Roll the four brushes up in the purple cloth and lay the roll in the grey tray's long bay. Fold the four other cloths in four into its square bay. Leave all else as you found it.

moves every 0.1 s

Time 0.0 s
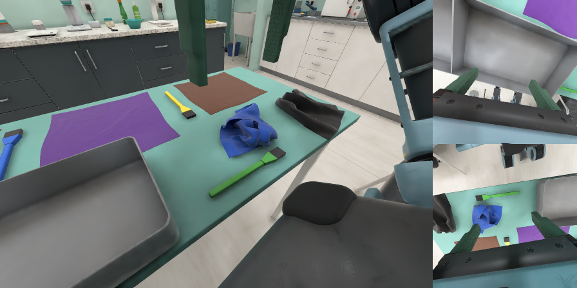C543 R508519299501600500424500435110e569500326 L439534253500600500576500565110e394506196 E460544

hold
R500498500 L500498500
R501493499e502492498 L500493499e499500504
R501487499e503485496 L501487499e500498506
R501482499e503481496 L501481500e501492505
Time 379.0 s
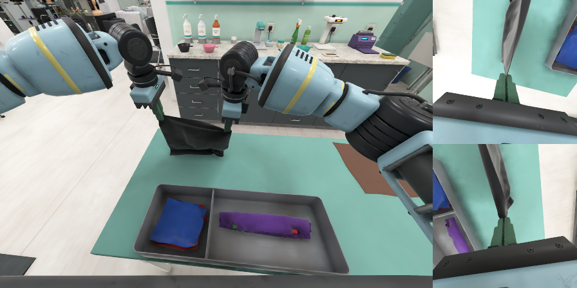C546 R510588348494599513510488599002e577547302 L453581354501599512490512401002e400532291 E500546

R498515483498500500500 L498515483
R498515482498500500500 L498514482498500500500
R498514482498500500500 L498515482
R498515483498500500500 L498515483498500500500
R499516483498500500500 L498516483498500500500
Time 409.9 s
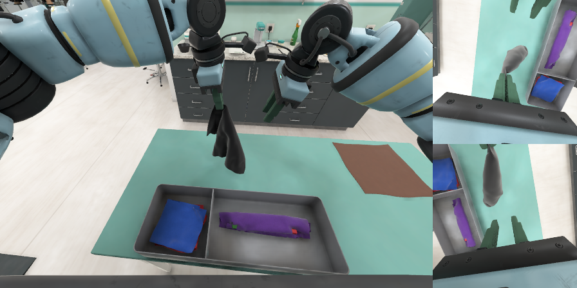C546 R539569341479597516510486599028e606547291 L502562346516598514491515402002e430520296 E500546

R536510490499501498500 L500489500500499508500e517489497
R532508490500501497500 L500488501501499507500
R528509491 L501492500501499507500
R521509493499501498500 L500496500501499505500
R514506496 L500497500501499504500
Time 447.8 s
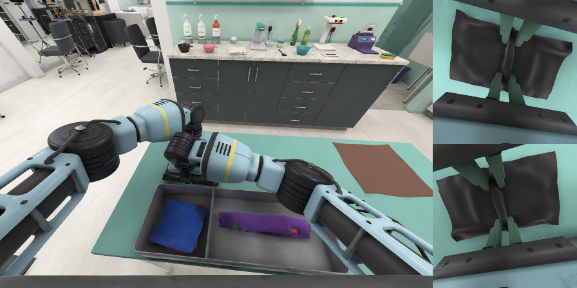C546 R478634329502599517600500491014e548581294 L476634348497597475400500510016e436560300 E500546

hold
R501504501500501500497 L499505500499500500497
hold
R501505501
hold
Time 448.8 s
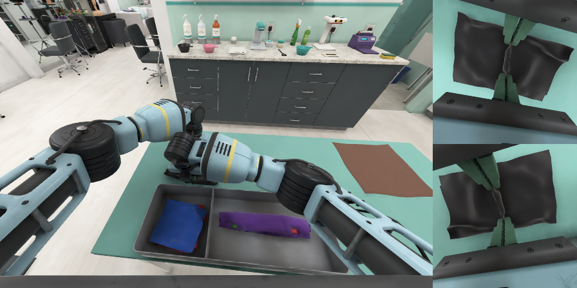C546 R478634329502598517600500490003e548581294 L476634348497597475400500510002e437560300 E500546

L499505499500500500500
R500504500499500500497
hold
R500505501
R500505501500500500504
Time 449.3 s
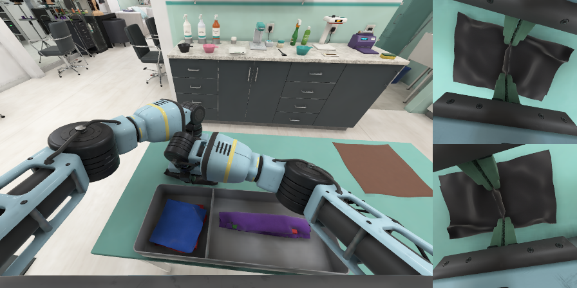C546 R478634329502599517600499490003e548581294 L476634348497597475400500510002e436560300 E500546

hold
hold
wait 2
R500500500 L500501499
R499494501500501500500 L500496499499501500500
R499486501500502500500 L501488500500502500500
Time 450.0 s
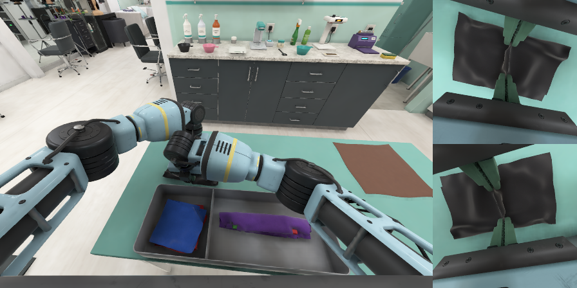C546 R478632329502599517599499489003e549581293 L476632348497597474401500511002e436560300 E500546

R499481500500503501500 L502482500500503500500
R499481499 L502482499500503500500
R499485500499502500500 L501485499
R499488501 L500489500500501500500
R499492501500501500500 L500492500
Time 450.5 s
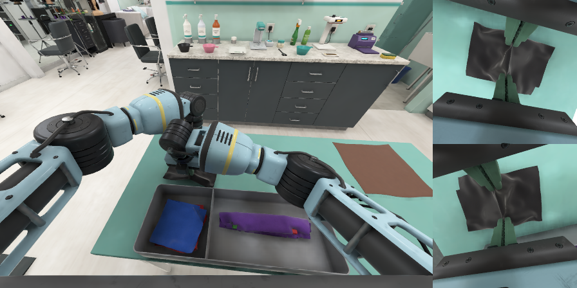C546 R477623329502599516599500486003e548577295 L477624348496597475401500514002e434555301 E500546

R499496500 L500497499500501500500
hold
L500501500
hold
R501500500 L501499500
R501494499500499500500 L500494500500498500500
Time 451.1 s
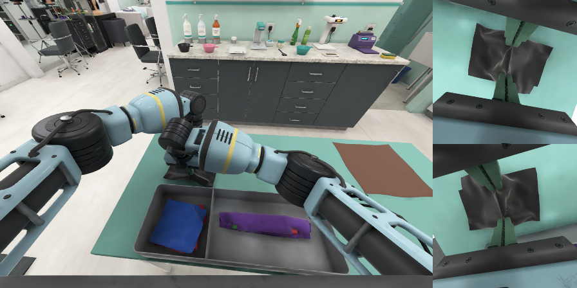C546 R477622329502599516599500486003e548576295 L477623348496597475401500514002e434555301 E500546

R502487499500497500500 L499487500500496500500
R502480499500494499500 L498480499500494500500
R503476499500492499500 L497475499500492500500e491484501
R504475499500489500500 L496473500500490500500
R504477500501488500500 L496476500499488500500
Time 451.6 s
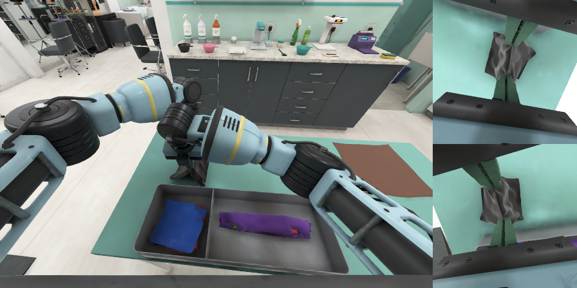C546 R479611329500599517600500501003e550571298 L476611348500597475400500500002e430548301 E500546

R504482499501487500500 L496482499499486500500
R504487499500486500500 L496486498500485500500
R505490499500485500500 L495490497500485500500
R505491500500485500500 L495492497500486500500
R505492500500486500500 L495493497500486500500
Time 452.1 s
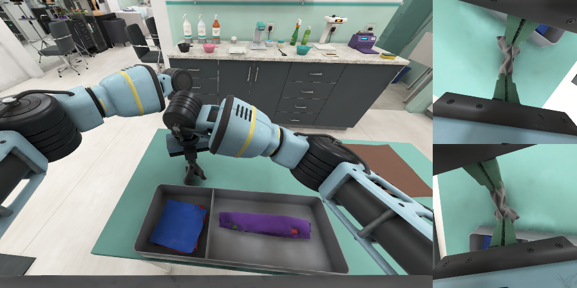C546 R481604328495598517596500527003e555567299 L473604346506597476404500473002e422545300 E500546

R504494499500486500500 L496493496500486500500e486492497
R503495499501485500500 L495494495499486500500
R504495499501485500500 L495495495500485500500
R504496500500486500500 L496497495500485500500
R503497500500486500500 L496497495500486500500
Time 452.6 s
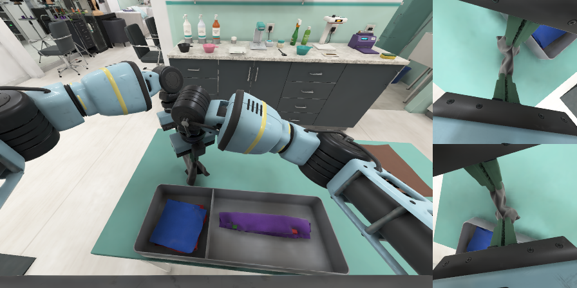C546 R483601328490598516586500552003e560565300 L471602344513597479415500448002e414543298 E500546

R503498500501486500500 L496498495500486500500
R503499499501485500500 L496499495500485499500
R502500499500485500500 L497499494500485499500
R502500499500486500500 L497500494500486500500
R503500500501486500500 L497500494500486500500
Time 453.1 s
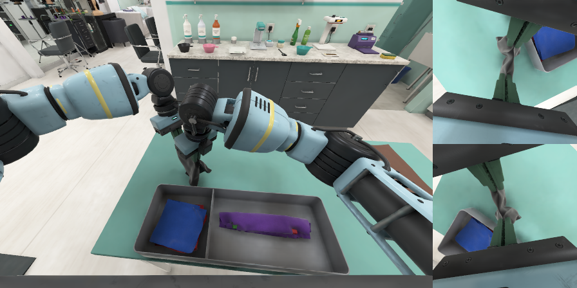C546 R485601328486598514569499573003e563565301 L469601341518597484432501427002e406542295 E500546

R502500500501485500500 L497500493500486500500e488495495
R502501499500485500500 L497500492500486500500
R502500499501486500500 L497500492500485500500
R502501499501486500500 L497501492500485500500
R501500500501486500500 L498500492500486500500
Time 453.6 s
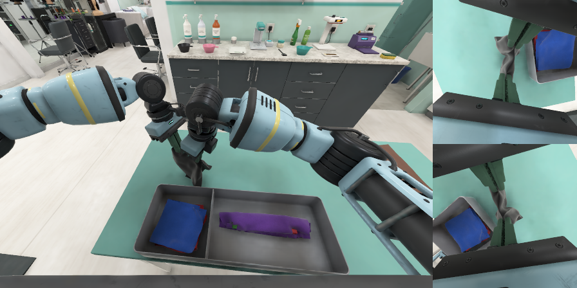C546 R486601327483598511547498588003e566564301 L468601337522597490454501411002e399541291 E500546

R501500500500486500500 L497501492501486500500
R501500499501485499500 L497501491501486500500
R501500499501485499500 L497500490501485500500
R501501499501486500500 L498500490500486499500e489495493
R501501500501487500500 L499501491500487499500
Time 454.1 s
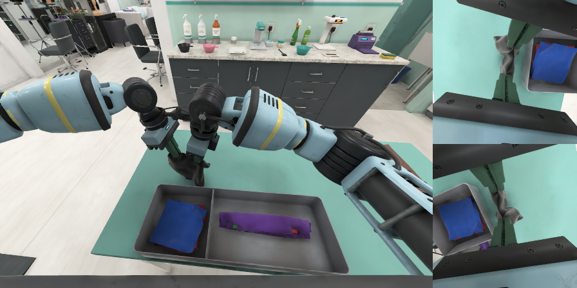C546 R486601327481598507521497598003e568564301 L467601332524597497479503402002e393539287 E500546

R501501500500489500500 L499501492500489500500
R501500500500492500500 L499500494501492500500
R501500500501494500500 L499501496500494500500
R500500500 L499501498
L500500499500499500500
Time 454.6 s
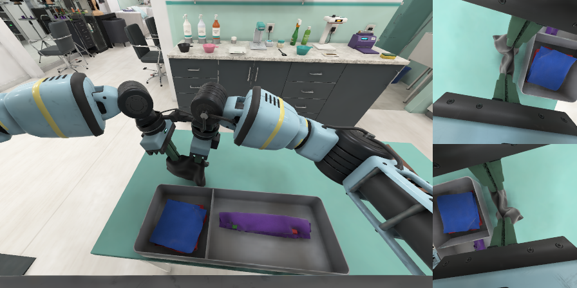C546 R486601327480598506510496599003e568563301 L466602329524597501490503401002e390539285 E500546

hold
hold
hold
hold
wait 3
R502501496 L502502496
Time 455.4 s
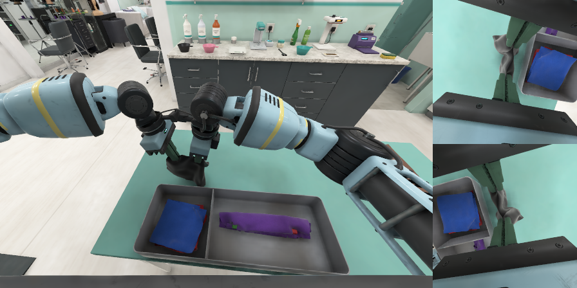C546 R486601327480598506510496599003e568563301 L466602329524597501490503401002e390539285 E500546

R504503492499499500500 L503504492500500501500
R505505487 L504505487
R504506483 L503505484
R503506482 L501506482
R501506482 L500506481
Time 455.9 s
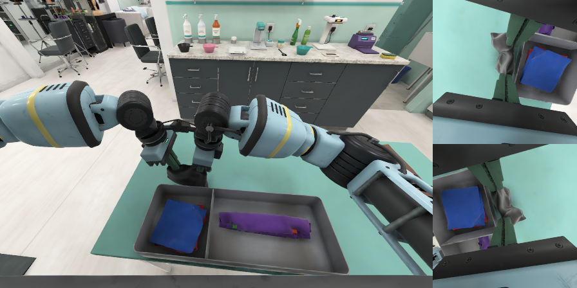C546 R488604319480598505510497599003e572566300 L468604321523597501490503401002e388539284 E500546

R500506481 L500506481e493499495
R500506481 L500506481e495498496
R500505481 L500505482
R499505481 L499505482
R498505482 L499505481
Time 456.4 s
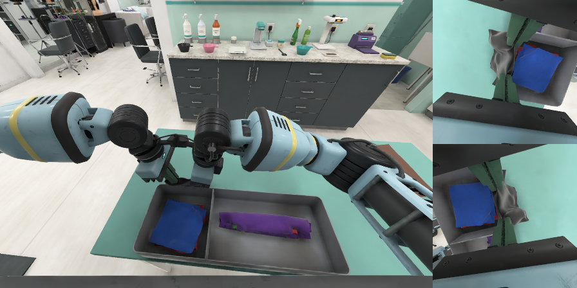C546 R488607308480598505509497599003e573569299 L468607311524597501490504401002e385539282 E500546

R498505482 L498505481
R498505481 L498505481
R498505481 L497505481
R498505481 L497505481
R497505481 L497505482
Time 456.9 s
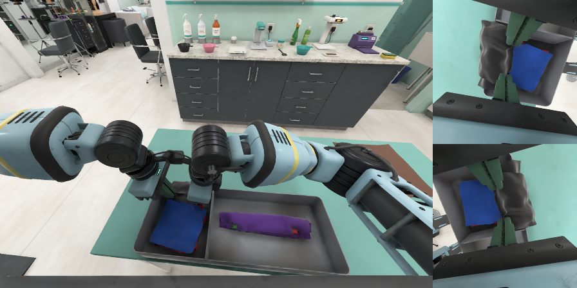C546 R487609298480598505510497599003e573572298 L467610301524597501490504401002e382541279 E500546

R497505481 L498506482
R498506482 L498506482e496500496
R498506482 L497506482
R498507482 L498506482
R498508482 L498508482
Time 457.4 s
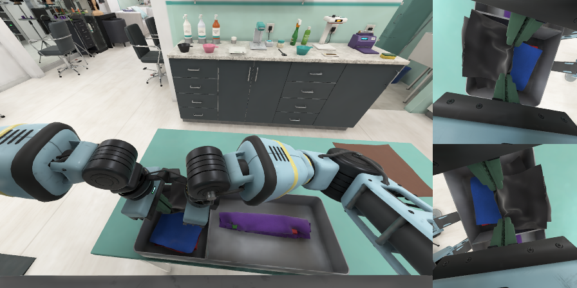C546 R486613289481598505510497599003e571575297 L466613291524597501490504401002e379542277 E500546

R497508483 L497508483
R497509483 L496510483
R497511484 L496511484
R497512486 L497512486
R497514487 L497513488
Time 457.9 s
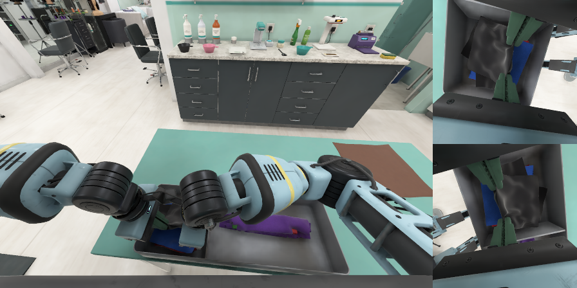C546 R485619280481598505509497599003e568579296 L464619283524597501490504401002e377546275 E500546

R497514489 L498514490
R498512492 L498513491500499500500
R499509495 L499509494e501504500
R499507497 L499506497e502500501
R500504498 L500503499e501500501
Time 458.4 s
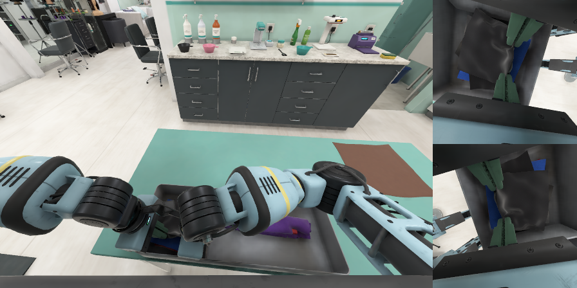C546 R484624277481598505509497599003e567583294 L464624279524597501491504400002e376549274 E500546

hold
hold
hold
R499500498498500500500 L499500498499500501500
R499500496496500500500 L499501496497500501500
R498500494495500501500 L498500493495500500500
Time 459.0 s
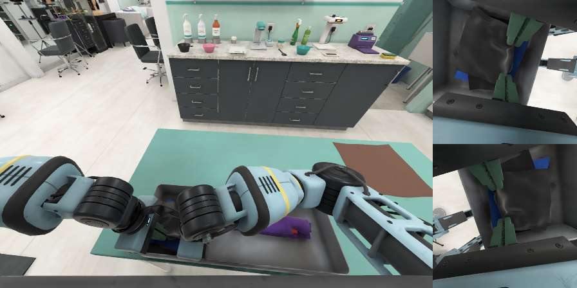C546 R483624276480598502510500600003e567583294 L463624278523597498491501400002e377549274 E500546

R498500492494500501500 L498500492493500500500
R498500492494500501500 L498500492493500501500
R499500493494500500500 L498500493495501501500
R499500495496500500500 L498500495496500501500
R499500497497500500500 L499500496497500500500
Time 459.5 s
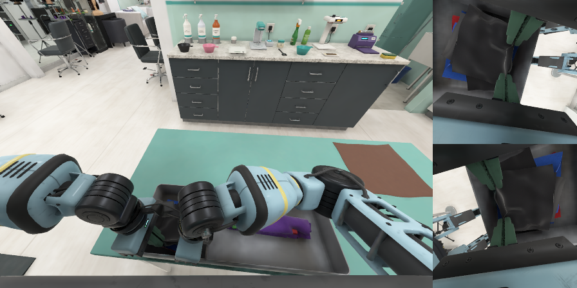C546 R483624272480598493510510599003e567585293 L462624275522597489491491401002e376549274 E500546

R500500498
R500500499
hold
hold
R500491503501499500500 L500490503501500500500
R501480506502499500500 L500480506502499500500
